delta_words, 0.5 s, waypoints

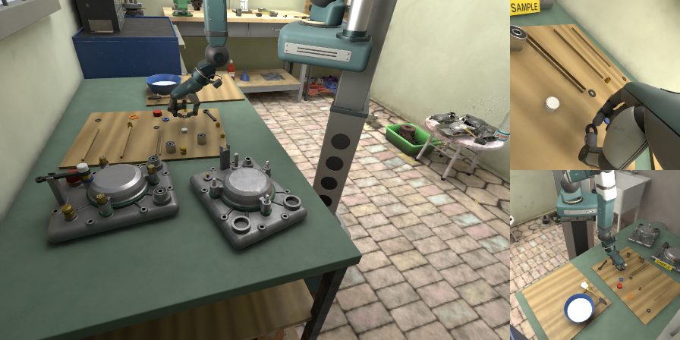R -221 422 864, -4 100 -1, -97 -4 -23, 6, tips 18 31 107, 18 60 108, 6 44 65. Base. Camera 1251, 3 59 81, 100 -6 0

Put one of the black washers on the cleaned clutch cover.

R up 42 tipaway 0 close 6t500507496i501492496m500502499 B500500500
